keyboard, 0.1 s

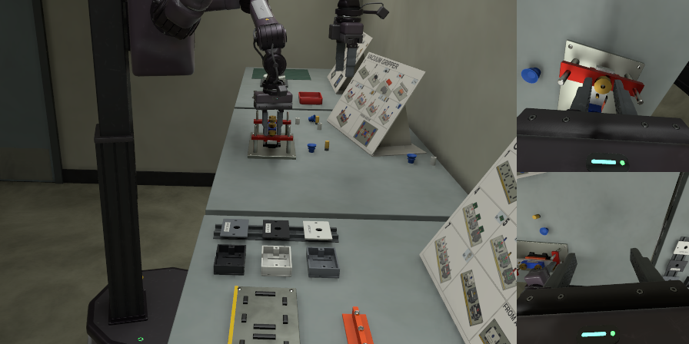R 230 235 1377, 0 100 0, 14 0 -99, 79. L 51 460 1557, 0 100 0, -98 0 -18, 31. Base. Camera 1390, 1 36 93, 100 -2 0

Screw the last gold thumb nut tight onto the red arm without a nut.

L> a1 q12
